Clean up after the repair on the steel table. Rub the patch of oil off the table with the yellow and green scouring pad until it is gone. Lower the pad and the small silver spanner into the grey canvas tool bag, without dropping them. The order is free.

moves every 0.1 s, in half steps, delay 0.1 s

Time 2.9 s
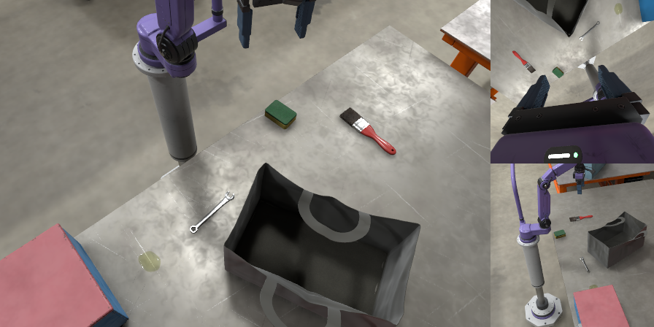C559 R515616386498600496405497468094e469588426

hold
R500512500494502500500
R502532500484506498500
R504548502476508495500
R504558502470510495500
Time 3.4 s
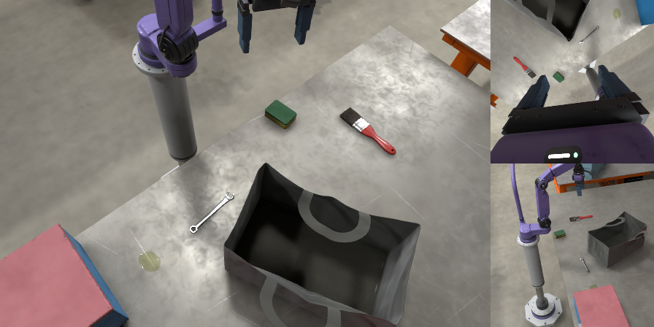C559 R515621386499599488404495472094e466588429

R504566500468512495500
R502568500468512495500
R502570500466512497500
R500572500466512499500
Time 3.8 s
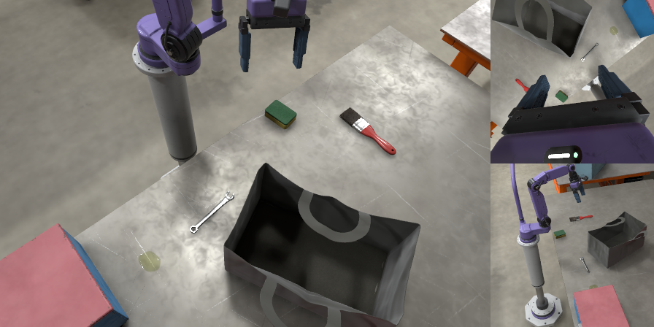C559 R516635386500593464402493482094e458588437

R500574500468514499500
R498578500468514499500
R494584498470516499500
R492590496472518501500
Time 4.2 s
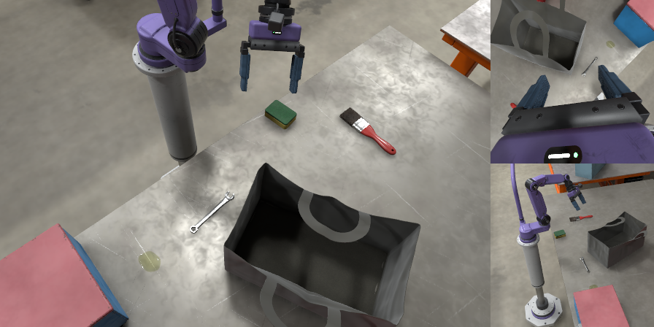C559 R516653386495581442401489494094e457589441

R490594494474520503500
R486596494480524503460
R478596495488528504460
R472596497494530502460
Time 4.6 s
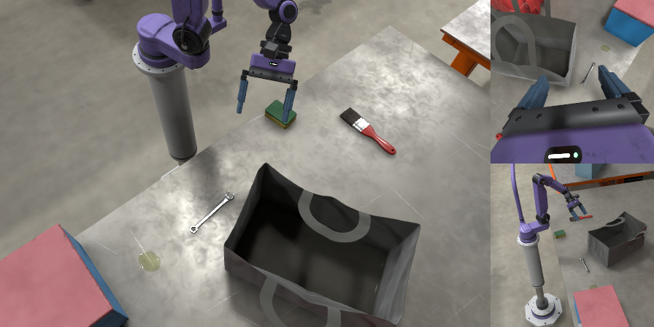C559 R513674384482569430402487513094e474588439

R468596499496532502461
R464598499496532504500
R464596499494528502500
R464594497492524502500
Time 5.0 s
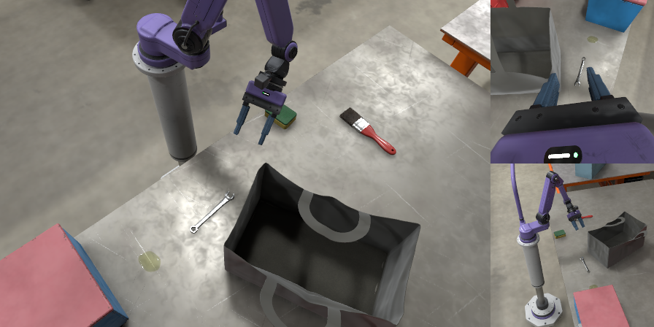C559 R506696384464566434408485536054e499594431

R466594493492522502500
R468594487490518500500
R470594483490514496500
R471594477490512494500
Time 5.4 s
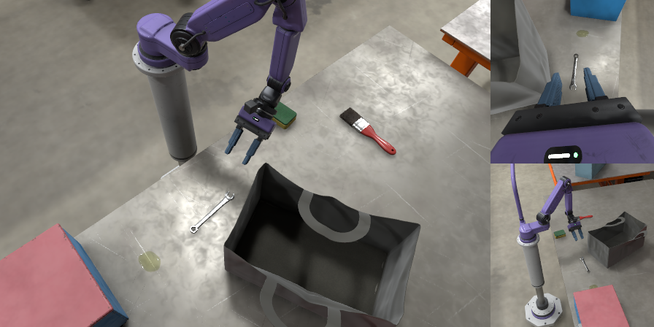C559 R498717382453560435415488551043e521612421

R471592471492510492500
R471590467492510490500
R477576471494508490500
R483556478496504492500
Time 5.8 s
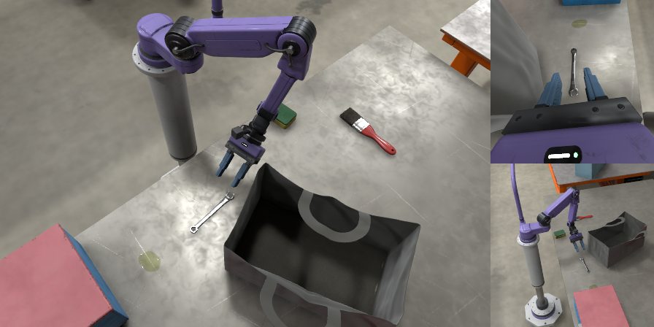C559 R491738375451559435419497558043e530635409

R490532486498502494500
R498512494
hold
hold
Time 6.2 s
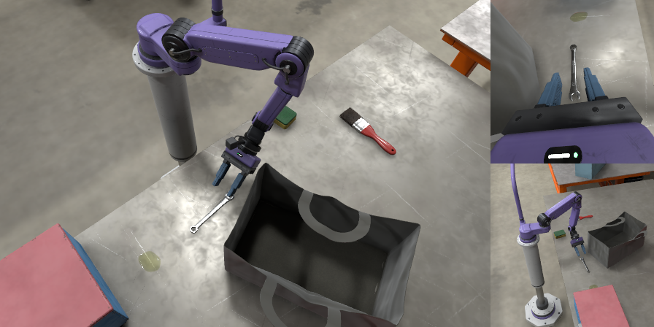C559 R490744373452559435419500559043e530644404

R498502498
R488518482
R477536465
R471546459
